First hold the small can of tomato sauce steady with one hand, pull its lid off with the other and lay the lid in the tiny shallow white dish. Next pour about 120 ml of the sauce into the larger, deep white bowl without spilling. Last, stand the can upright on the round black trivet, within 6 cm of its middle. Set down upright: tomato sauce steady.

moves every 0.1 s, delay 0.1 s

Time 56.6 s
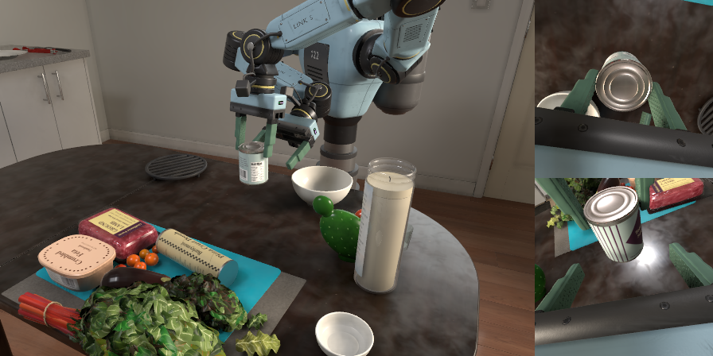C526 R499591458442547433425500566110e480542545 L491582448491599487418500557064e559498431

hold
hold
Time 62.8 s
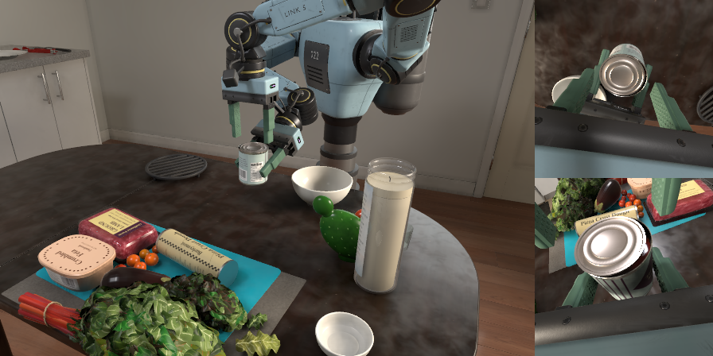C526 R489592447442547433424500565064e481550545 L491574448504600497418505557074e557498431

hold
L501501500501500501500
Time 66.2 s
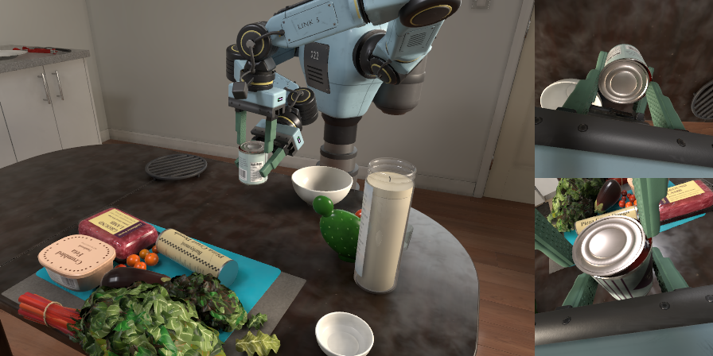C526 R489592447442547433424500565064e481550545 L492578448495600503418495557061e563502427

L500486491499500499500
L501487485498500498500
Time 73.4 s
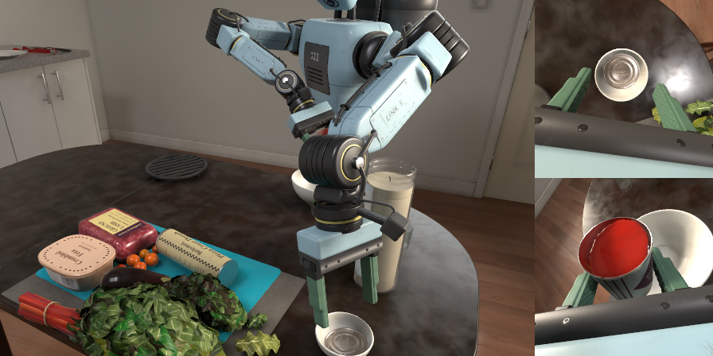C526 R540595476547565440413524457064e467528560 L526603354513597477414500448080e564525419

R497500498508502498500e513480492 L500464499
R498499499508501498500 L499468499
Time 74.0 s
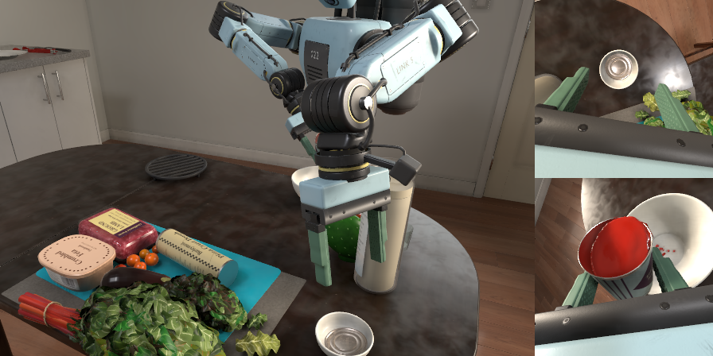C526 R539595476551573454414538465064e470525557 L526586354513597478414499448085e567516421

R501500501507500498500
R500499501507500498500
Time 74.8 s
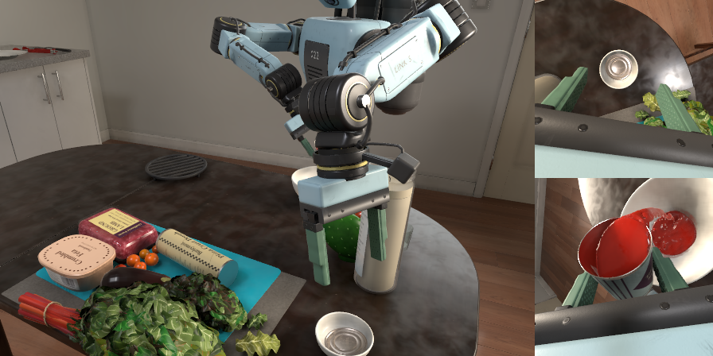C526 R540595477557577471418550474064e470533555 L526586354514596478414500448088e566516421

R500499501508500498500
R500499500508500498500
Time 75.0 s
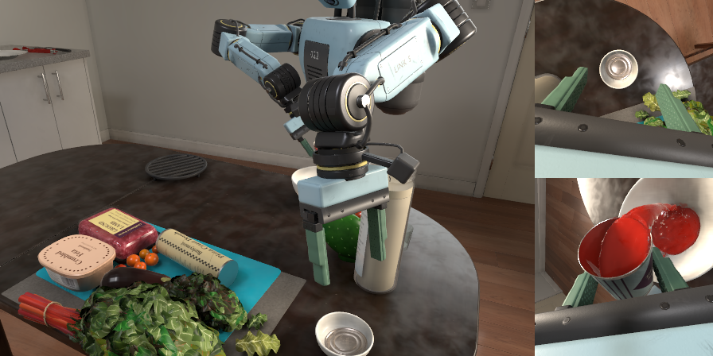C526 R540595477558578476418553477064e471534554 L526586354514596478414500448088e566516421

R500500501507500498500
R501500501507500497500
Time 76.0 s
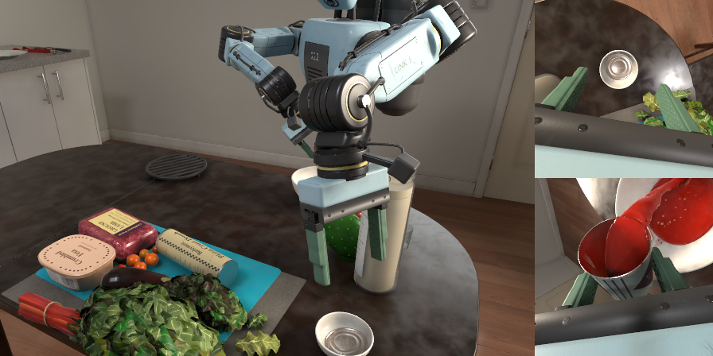C526 R540595478564577496423564492064e476538548 L526586354514596478414500448088e567517421

hold
hold
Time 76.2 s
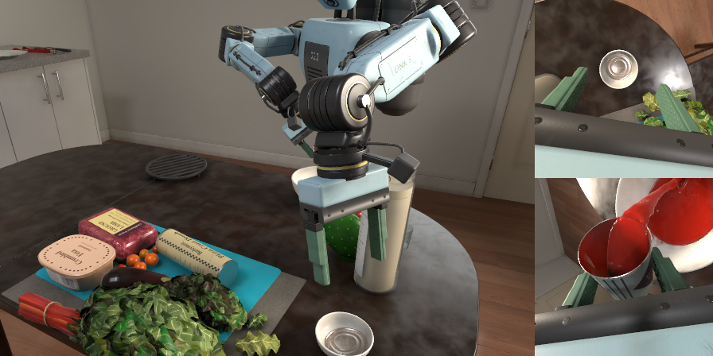C526 R540595478564577496423564492064e476538548 L526586354514596478414500448088e567517421

hold
hold
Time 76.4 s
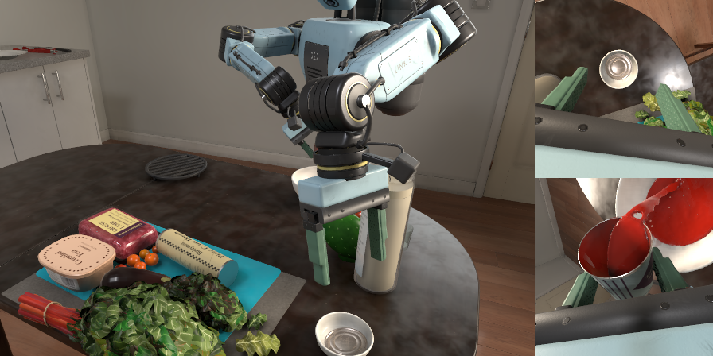C526 R540595478564577496423564492064e476538548 L526586354514596478414500448088e567517421

hold
hold
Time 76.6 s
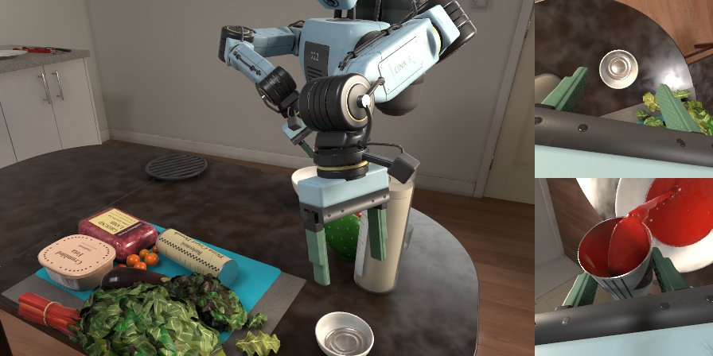C526 R540595478564577496423564492064e476538548 L526586354514596478414500448088e567517421

hold
hold
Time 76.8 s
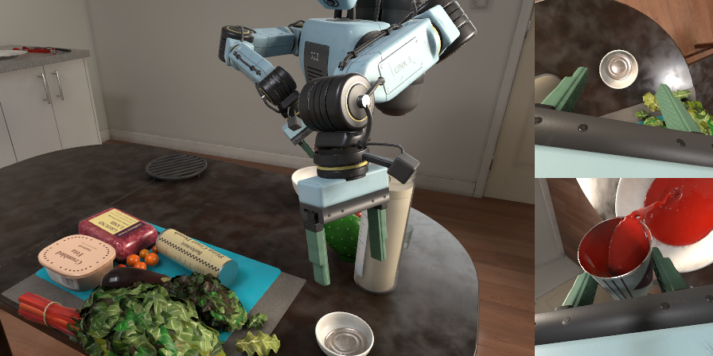C526 R540595478564577496423564492064e476538548 L526586354514596478414500448088e567517421

hold
hold
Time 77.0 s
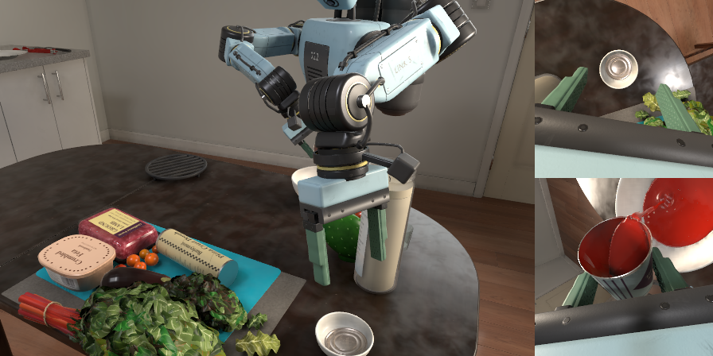C526 R540595478564577496423564492064e476538548 L526586354514596478414500448088e567517421

hold
hold
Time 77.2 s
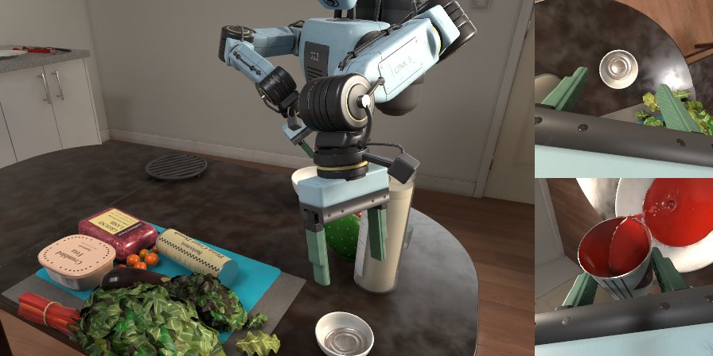C526 R540595478564577496423564492064e476538548 L526586354514596478414500448088e567517421

hold
hold
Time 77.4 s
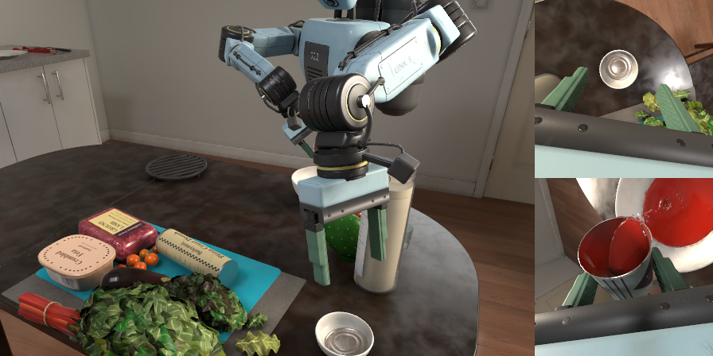C526 R540595478564577496423564492064e476538548 L526586354514596478414500448088e567517421

hold
hold
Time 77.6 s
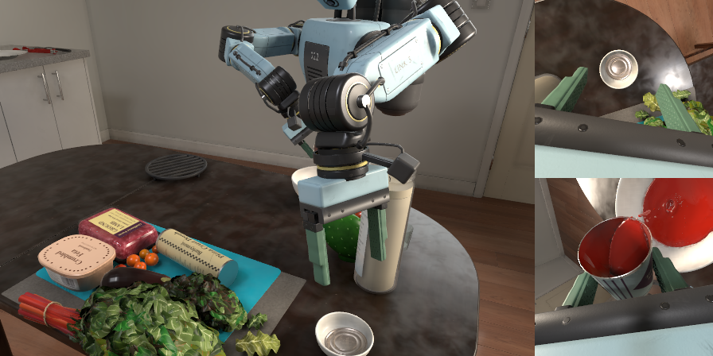C526 R540595478564577496423564492064e476538548 L526586354514596478414500448088e567517421

hold
R500500500498500500500
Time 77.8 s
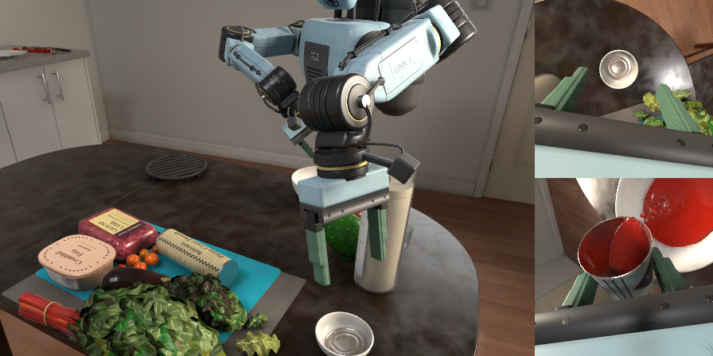C526 R540595478564577496423564492064e476538548 L526586354514596478414500448088e567517421

R500500500496500501500
R500499499493500502500
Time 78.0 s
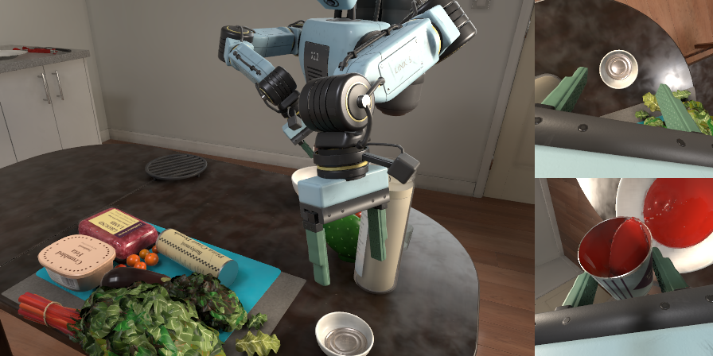C526 R540595478564577494423563491064e476538548 L526586354514596478414500448088e567517421

R499498499489500503500
R499498498486500504500
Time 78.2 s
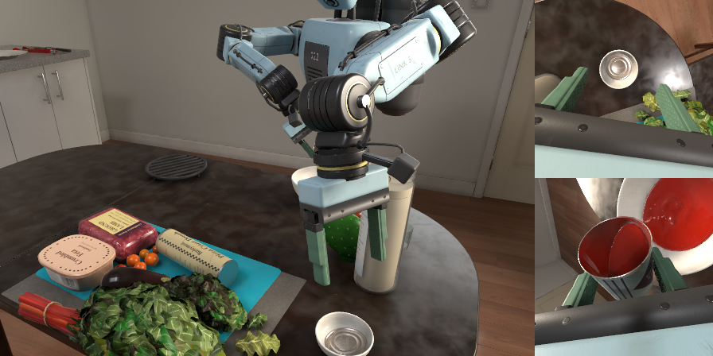C526 R540595478562578489422561487064e475537550 L526586354514596478414500448088e567517421

R499499498484500505500
R499498498482500505500
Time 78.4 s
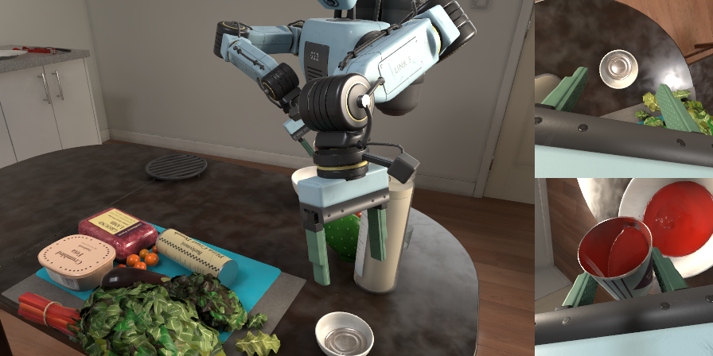C526 R540595477558578478419554478064e472534553 L526586354514596478414500448088e567517421

R499498498482500505500
R499498498482500505500
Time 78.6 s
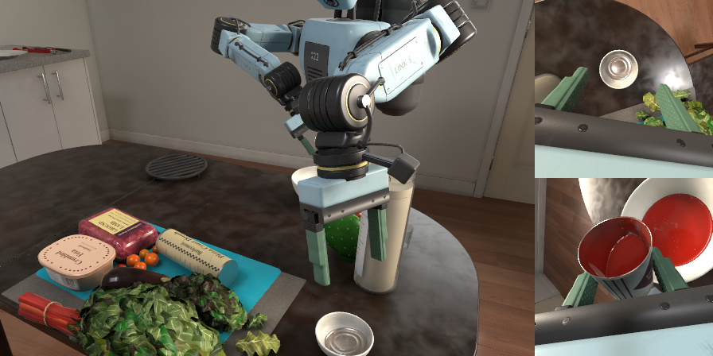C526 R540594477556577469417549473064e471533554 L526586354514596478414500448088e567517421

R499498497483501505500e500475505
R499497497483501505500
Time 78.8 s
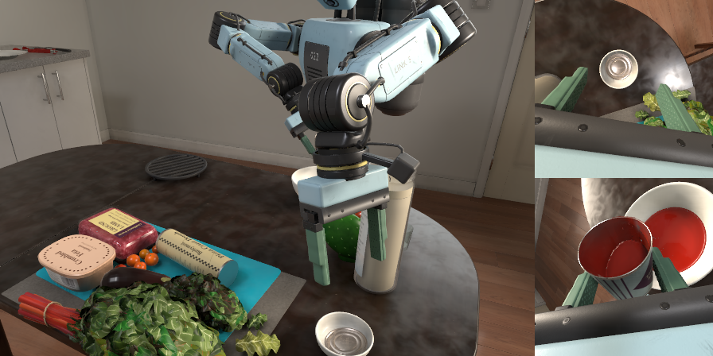C526 R540594476553574459415542467064e470529556 L526586354514596478414500448088e567517421

R499497498484500505500e516458497
R495498502488501504500e505479503
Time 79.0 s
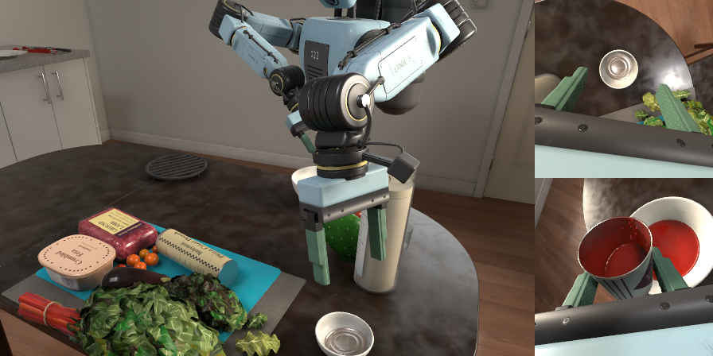C526 R539594476549571449413533463064e471522557 L526586354514596478414500448088e566516421

R489497504492503503500e484511514
R482497503494505502500e474528520
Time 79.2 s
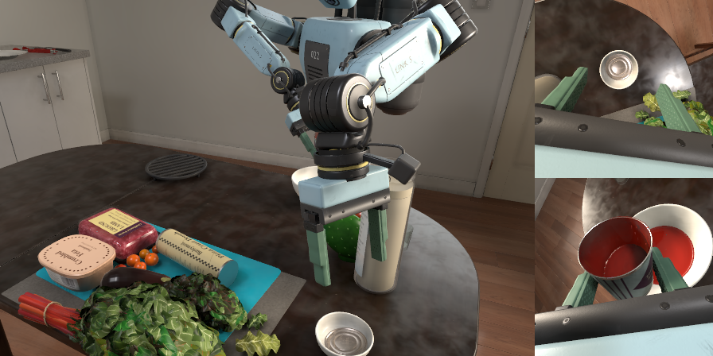C526 R538593476546568443412528461064e473516557 L526586354514597478414500448088e566517421

R481497503494505501500
R474498505493506502500
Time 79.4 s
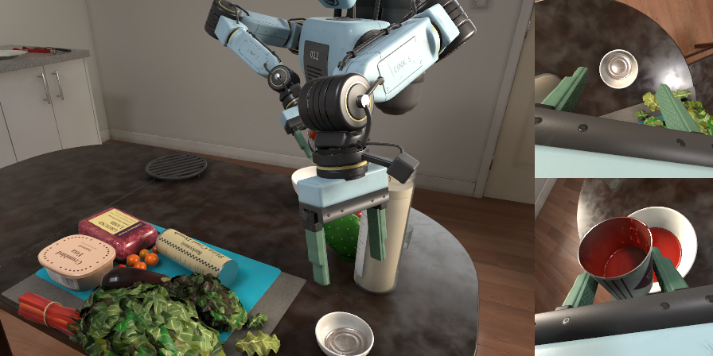C526 R533592477543565437410524464064e465525564 L526586354514596478414500448088e567516421

R459499510492507503500
R448501514492507503500
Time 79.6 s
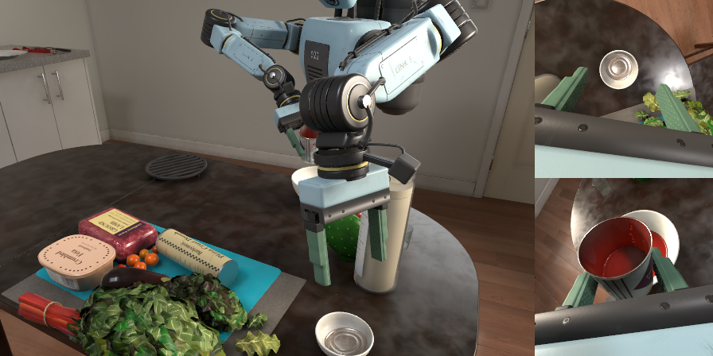C526 R527592479539563433408521467064e462529567 L526586354514597478414500448088e567517421

R446502515493507503500
R447502515494506504500
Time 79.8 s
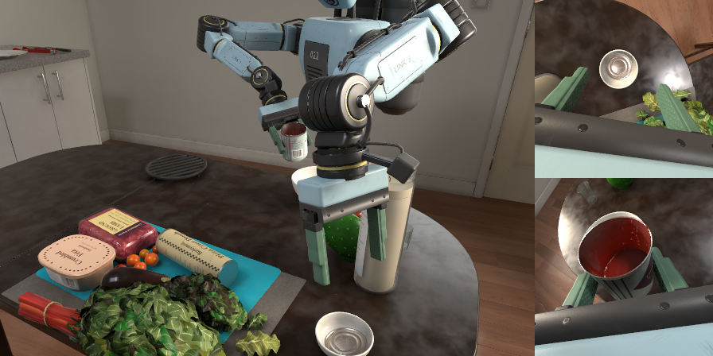C526 R515592482534560427406517470064e456533577 L526586354514596478414500448088e567517421

R448502516495506504500
R448501517495506503500
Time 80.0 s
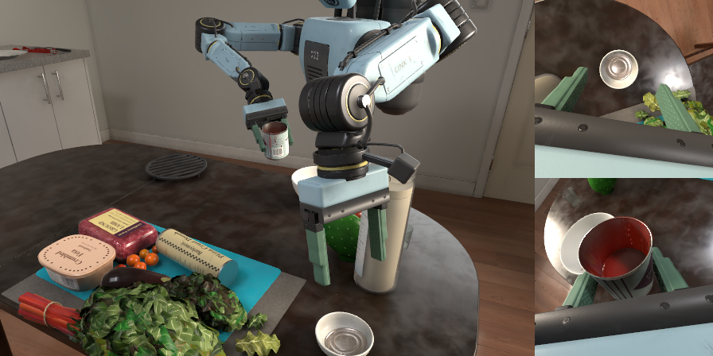C526 R503593486528557423404513474064e453535587 L526586354514596478414500448088e567517421

R448501518495506503500
R448501518495506503500
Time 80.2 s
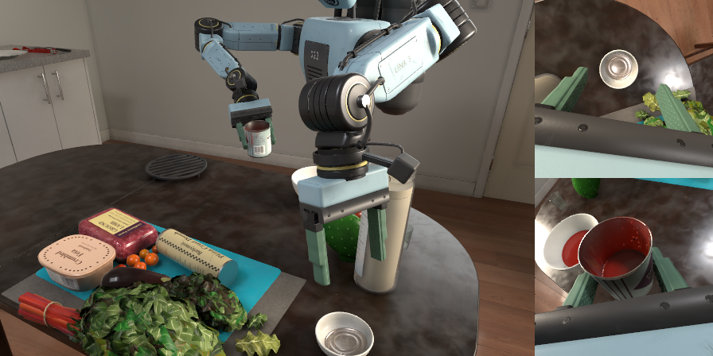C526 R492593490523555420403510478064e451536596 L526586354514596478414500448088e567517421

R448501518496505502500
R448501519496505502500
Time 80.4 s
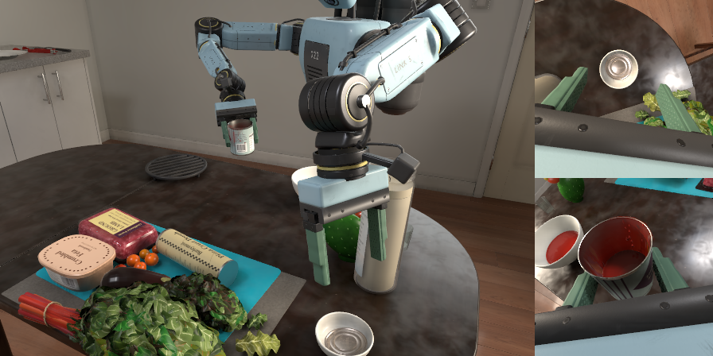C526 R481593494519552417402507482064e450536605 L526586354514596478414500448088e567517421

R448501520497506503500
R449502521497506503500
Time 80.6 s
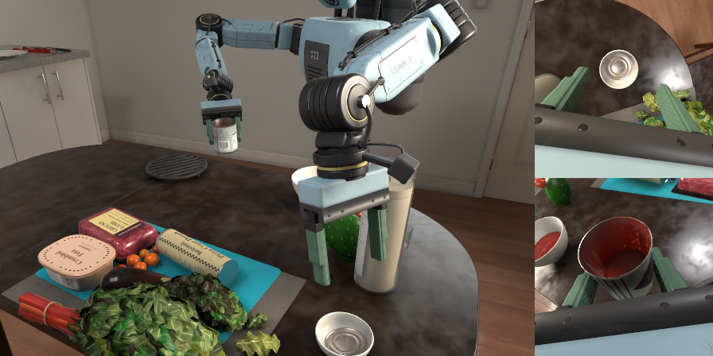C526 R469594499514550415401505486064e451534611 L526586354514596478414500448088e567517421

R450503522497506502500
R450506523498506502500
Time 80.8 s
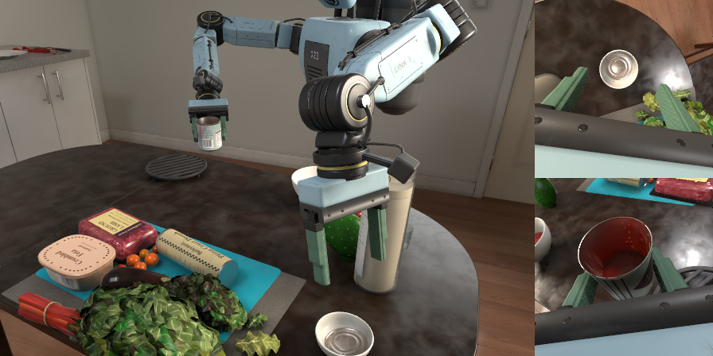C526 R458594504510549413401502490064e451532617 L526586354514596478414500448088e567517421

R451509523499506502500
R458514520499506501500
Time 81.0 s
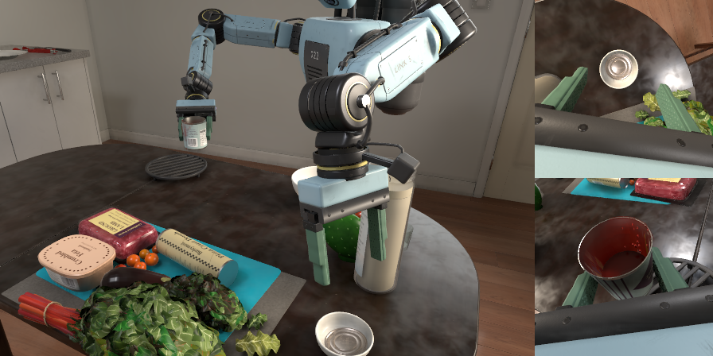C526 R444596511504548412400501496064e452530622 L526586354514596478414500448088e567516421

R469520516499506501500e500521511
R481522511500505500500e500524510
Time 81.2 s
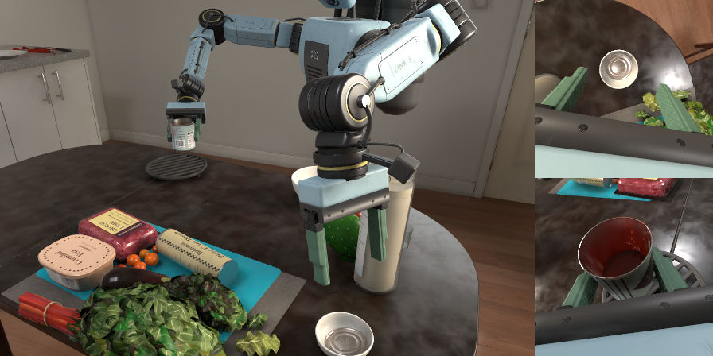C526 R438599514501547412400500499064e452531623 L526586354514596478414500448088e567516421

R491517505500503500500e500518504
R497510501
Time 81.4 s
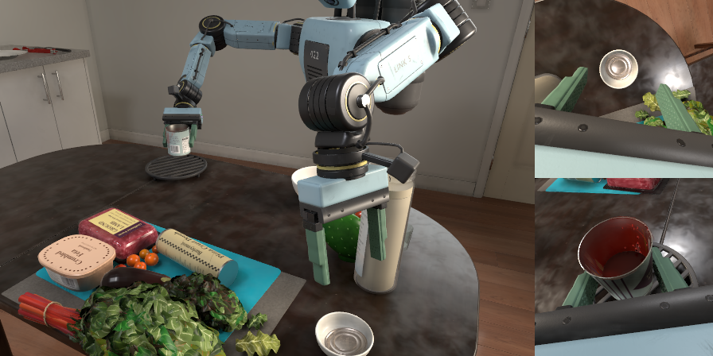C526 R435604516498547412400500502064e452537625 L526586354514596478414500448088e567516421

hold
hold
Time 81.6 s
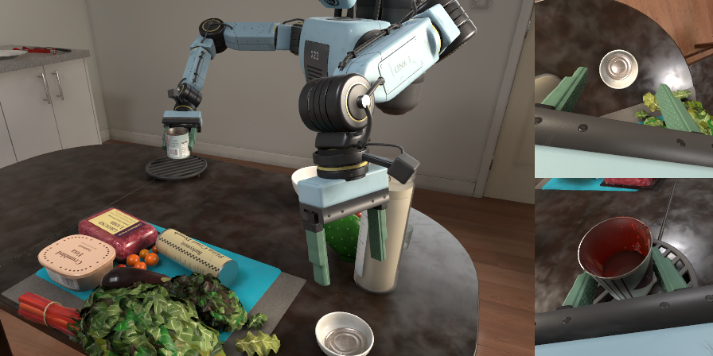C526 R435606516498547412400500503064e452539625 L526586354514596478414500448088e567517421

hold
hold
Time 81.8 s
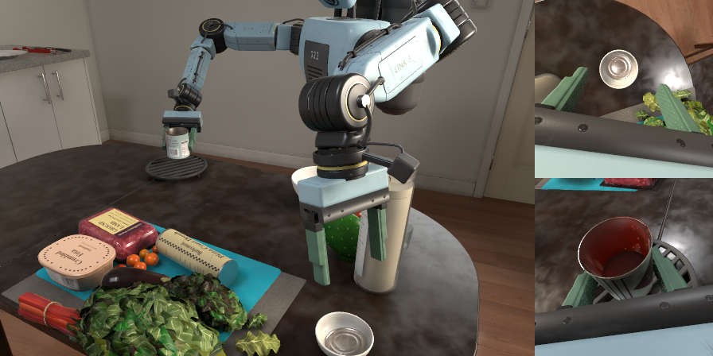C526 R435606516497547412400500503064e452539625 L526586354514596478414500448088e566516421

hold
R500503500
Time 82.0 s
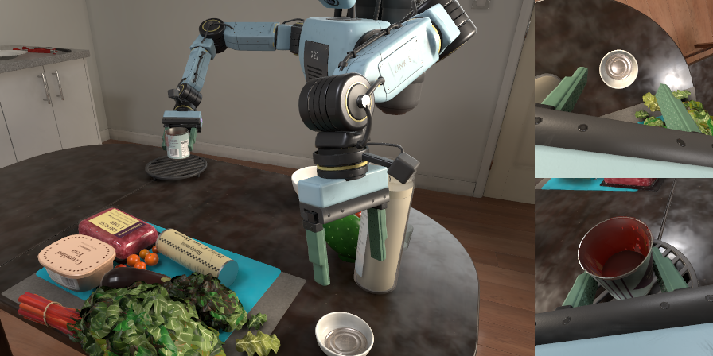C526 R435606516497547412400500503064e452539625 L526586354514596478414500448088e566516421

R500507500
R500510500
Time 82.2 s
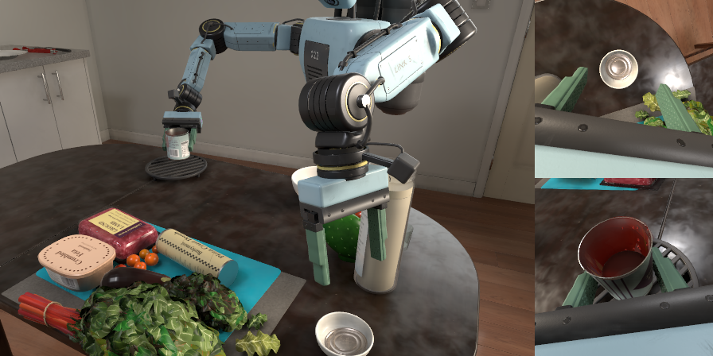C526 R435607516498547412400500503064e452540625 L526586354514596478414500448088e566516421

R500511500
R500510501
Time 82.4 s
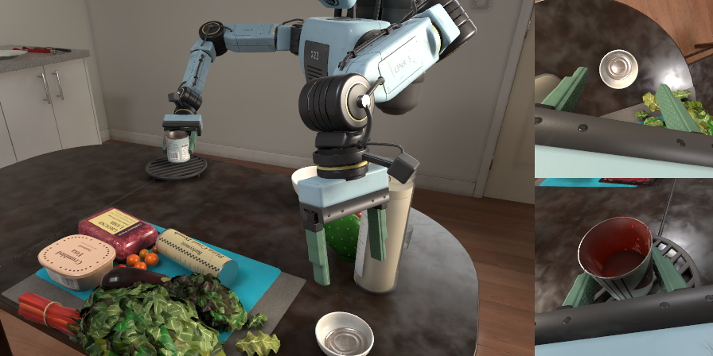C526 R435609516498547412400500503064e452541625 L526586354514596478414500448088e566516421

R500508501
R500505500
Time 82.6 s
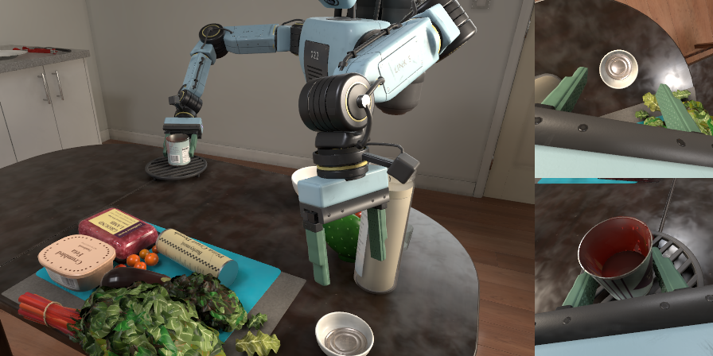C526 R435611516498547412400500503064e452543625 L526586354514596478414500448088e566516421

R500502500500500500530
R500500500
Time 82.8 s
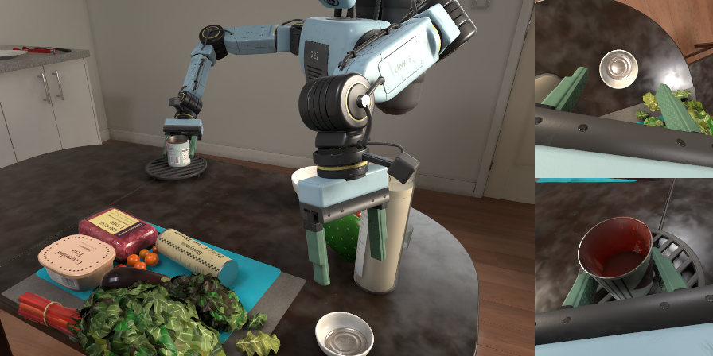C526 R435612516498547412400500503064e452545625 L526586354514596478414500448088e567516421

hold
hold
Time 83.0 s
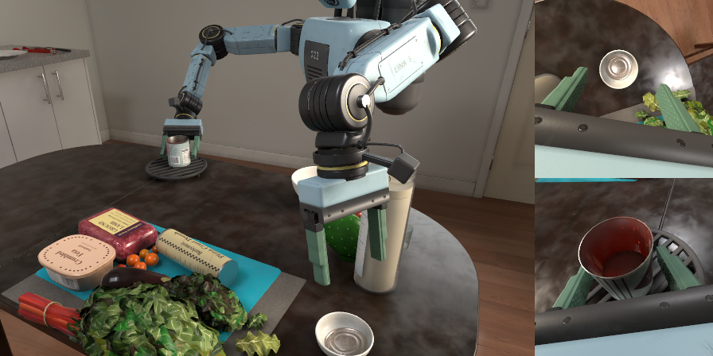C526 R435612516498547412400500503087e452545625 L526586354514596478414500448088e567516421

hold
hold
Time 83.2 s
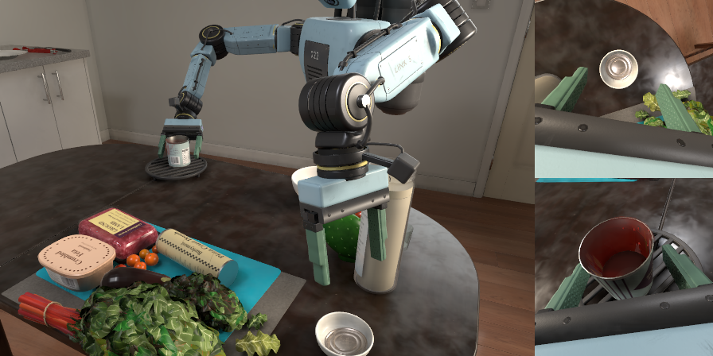C526 R435612516498547412400500503094e452545625 L526586354514596478414500448088e567516421

hold
hold
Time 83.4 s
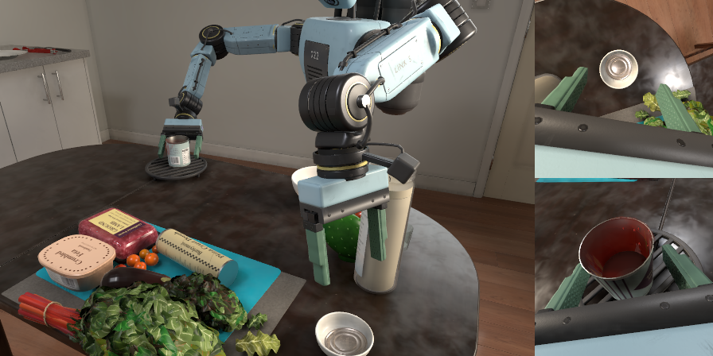C526 R435612516498547412400500503094e452545625 L526586354514596478414500448088e567516421

R500500501500500500503
R500497504
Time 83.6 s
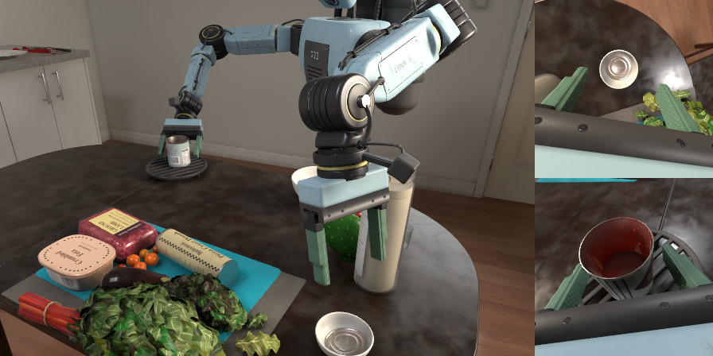C526 R435612516498547412400500503094e452545625 L526586354514596478414500448088e567516421

R500493508500500500504
R500486514
